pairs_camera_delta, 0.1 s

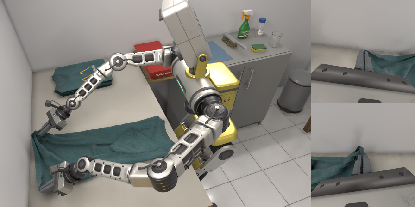R -545 138 1171, -74 68 -3, -55 -57 61, 4. L -421 325 931, -84 49 21, -20 -66 72, 2. Base. Camera 1748, -1 -73 -68

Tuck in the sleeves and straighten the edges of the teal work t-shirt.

R: position x=-2 y=+11 z=+4 rotation rx=+0.0 ry=+0.3 rz=-0.4 grip=-4 | L: position x=+0 y=+0 z=+0 grip=+2 | base forward=+0 left=+0 turn_left=+0.0
